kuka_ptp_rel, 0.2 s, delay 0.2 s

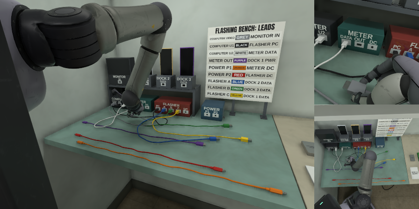R joints 115 48 7 118 -10 51 19, 480 -253 42, 47 42 -78, 66 -75 0, 7, tips 12 25 105, 13 52 106, 5 38 53, -8 36 47. Torso joints 810. Base. Camera -330 -268 362, 94 -13 -33, -16 -99 -5

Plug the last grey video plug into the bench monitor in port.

PTP_REL {A1 -3.41, A2 -1.97, A3 4.81, A4 1.99, A5 8.27, A6 8.35, A7 2.43}
GRIP(0.0)
